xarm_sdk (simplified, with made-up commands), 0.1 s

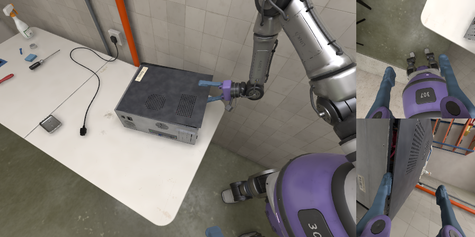R 288 -570 982, 83 -42 -38, 33 -17 93, 100. L 444 -17 1178, 0 0 -100, 0 -100 0, 100. Camera 506 -115 1571, -10 -50 -86, -98 21 0
right.set_servo_cartesian([287.9, -569.5, 982.4, 112.0, -0.1, 63.1])
right.set_gripper_position(850)
left.set_servo_cartesian([444.5, -16.5, 1178.5, -179.9, 0.0, 0.1])
left.set_gripper_position(850)

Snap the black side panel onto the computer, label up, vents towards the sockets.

right.set_servo_cartesian([283.3, -566.6, 977.3, 112.0, 0.0, 63.1])
left.set_servo_cartesian([444.5, -16.6, 1179.3, -180.0, 0.0, 0.1])
